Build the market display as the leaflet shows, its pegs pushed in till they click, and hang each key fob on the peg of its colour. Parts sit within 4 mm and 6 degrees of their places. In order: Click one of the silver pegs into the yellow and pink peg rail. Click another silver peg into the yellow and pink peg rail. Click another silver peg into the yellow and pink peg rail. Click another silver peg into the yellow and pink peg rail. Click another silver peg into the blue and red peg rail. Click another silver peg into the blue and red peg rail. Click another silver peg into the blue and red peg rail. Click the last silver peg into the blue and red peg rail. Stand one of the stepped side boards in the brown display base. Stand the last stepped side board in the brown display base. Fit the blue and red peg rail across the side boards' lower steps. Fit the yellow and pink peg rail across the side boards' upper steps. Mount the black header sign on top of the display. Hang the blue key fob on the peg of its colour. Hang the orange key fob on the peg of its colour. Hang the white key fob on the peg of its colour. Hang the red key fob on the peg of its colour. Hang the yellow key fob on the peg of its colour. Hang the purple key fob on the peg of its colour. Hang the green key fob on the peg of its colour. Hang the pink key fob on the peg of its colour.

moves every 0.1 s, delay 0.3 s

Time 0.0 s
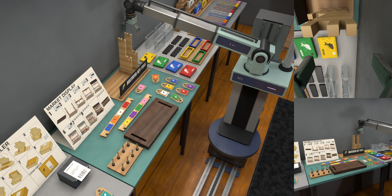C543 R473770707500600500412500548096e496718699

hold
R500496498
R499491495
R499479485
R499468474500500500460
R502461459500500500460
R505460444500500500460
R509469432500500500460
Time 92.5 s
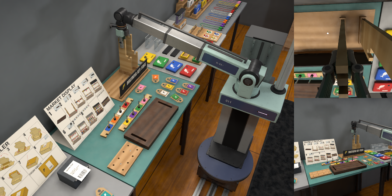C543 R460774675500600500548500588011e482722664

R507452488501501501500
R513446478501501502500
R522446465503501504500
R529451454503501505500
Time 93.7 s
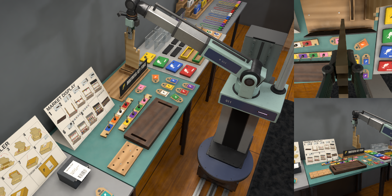C543 R478741648493600505551499586011e504694636

R549522441499500499500
R548525442499500498500
R548527443498500497500
R547529443498500497500
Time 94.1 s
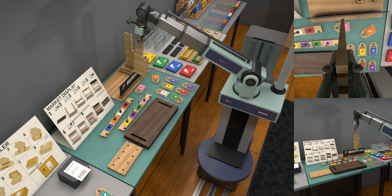C543 R493744628492599506552499586011e520698618

R547531444497500497500
R546532446497500496500
R542531451497500496500
R537528457497500496500
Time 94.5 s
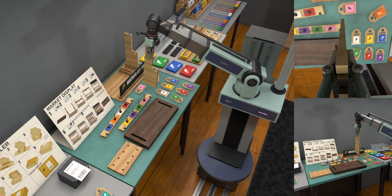C543 R508753610494600505552499586011e534706603

R528522467497500497500
R520517477
R512511486
R507507492499500499500
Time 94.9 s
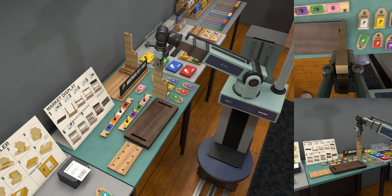C543 R522762594498600502552500586011e546715591

hold
hold
hold
hold
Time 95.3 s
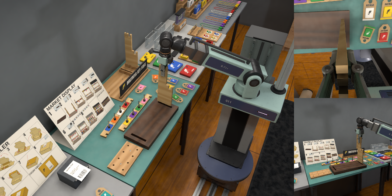C543 R527767588499600500552500586011e551719586

R500500500
R501501500
R501502500
R501503500
R500504500
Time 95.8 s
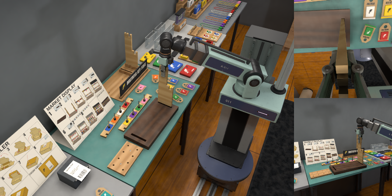C543 R527768588500600500552500586011e551719586

R500505500
R500506500
R500507500
R500507500
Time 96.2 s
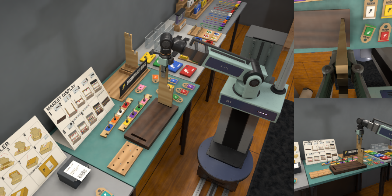C543 R527769588500600500552500586011e551720586

R500507500500500499500
R500507500
R500506500
R500506500
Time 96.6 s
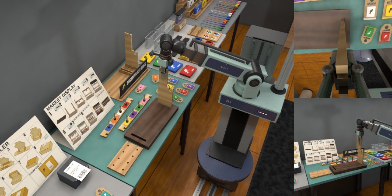C543 R527771588500600500552500586011e551722586

R500506500
R500507500
R500507500
R500506500
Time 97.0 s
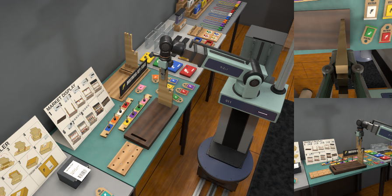C543 R527773588500600500552500586011e551724586

hold
hold
hold
R500502500500500500523
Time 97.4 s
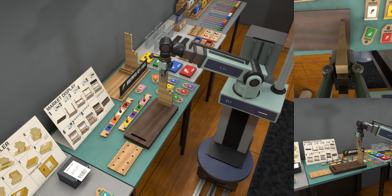C543 R527775588500600500552500586011e551726586

hold
hold
hold
hold
hold
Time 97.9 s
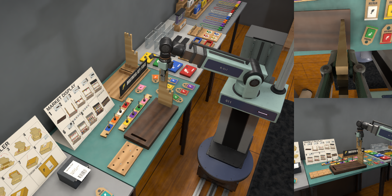C543 R527776588500600500552500586025e551726586

R500496500
R500490500
R500479500
R500467500
R498458501500499503500
R494454504499498507500
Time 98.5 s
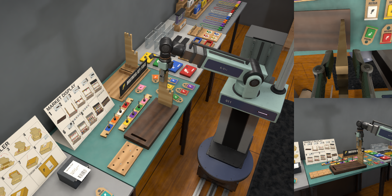C543 R527775588500600500552500586034e551725586

R485455512499496514500
R475458521498494521500
R464462533498494524500
R456466542498494522500
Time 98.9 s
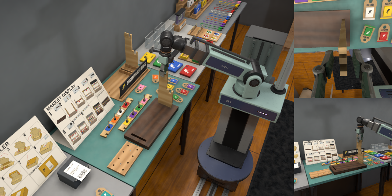C543 R527763588498600500551501586034e551716587

R451470551499495517500
R450476557500497511500
R452482562
R454487566501499500500
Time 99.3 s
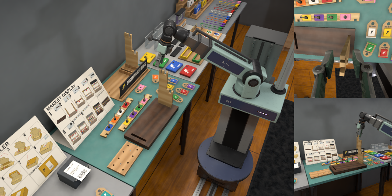C543 R518751596476597496544514589034e553707595

R457491568501500496500
R460495570502501492500
R464499572502502488500
R467502573502503484500
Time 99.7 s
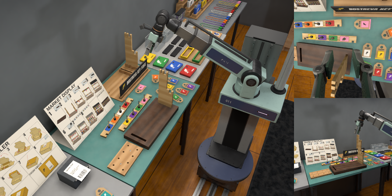C543 R502744615467594495540518590034e542702611

R469504574502504481500
R471507575502504480500
R472509575502504482500
R473511575502503487500
